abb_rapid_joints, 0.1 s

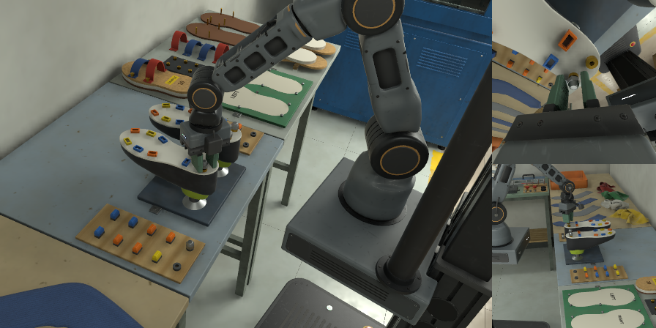R joints -29 19 117 0 45 -125, 404 190 172, -1 -1 -100, -44 -90 1, 24. Torso joints 546. Base. Camera -41 811 830, 36 -67 -65, -83 -55 10
MoveAbsJ [-28.9,18.6,117.0,-0.1,45.1,-124.7], vmax, fine, tool0;
g_MoveTo 24.0;
Set_torso [546.1];
Set_base [0.0,0.0,0.0];

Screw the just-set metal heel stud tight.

MoveAbsJ [-28.9,18.6,117.0,-0.2,45.1,-131.3], vmax, fine, tool0;
g_MoveTo 0.0;
